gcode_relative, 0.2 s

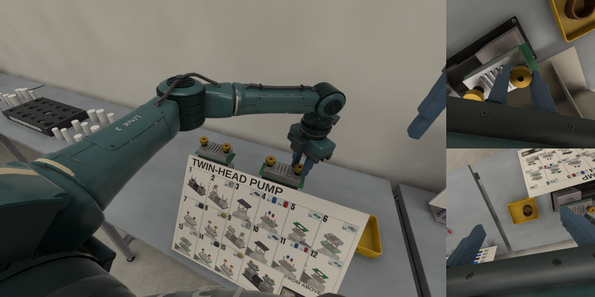R 393 -136 477, 0 0 -100, 0 100 0, 110. L 547 32 213, 0 0 -100, -63 -77 0, 29. Base. Head 29 40. Camera 104 41 609, 67 37 -64, 48 -88 0

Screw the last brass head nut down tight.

T2 G91 G1 X0.0 Y0.0 Z0.0 A0.0 B0.0 C22.7 S43.8
